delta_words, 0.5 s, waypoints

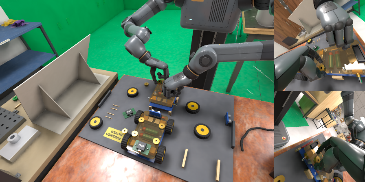R 64 509 586, 6 95 -30, 99 -10 -11, 18, tips 13 20 124, 25 66 125, 6 44 75, -13 41 67. L 99 512 482, -3 100 1, 100 3 8, 18, tips 19 -21 125, 25 -66 125, 6 -44 74, -13 -41 67. Camera 595, -8 69 72, 99 12 0

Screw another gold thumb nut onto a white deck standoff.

R left 24 down 1 away 6 tipaway 0 close 7t505507499i500501500m500500499r500500500 L right 21 up 1 near 13 tipaway 0 close 7t498493498i500500500m500500500r500500500
